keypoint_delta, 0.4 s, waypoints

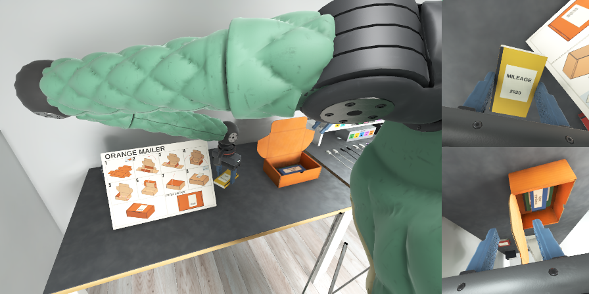R 533 494 1018, -59 78 -20, 32 0 -95, 50. L 24 555 682, 0 100 0, -79 0 62, 57. Base. Camera 700, 0 51 86, 100 -1 0

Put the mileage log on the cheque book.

R500500500 L636503568514500499486500497 B500500500
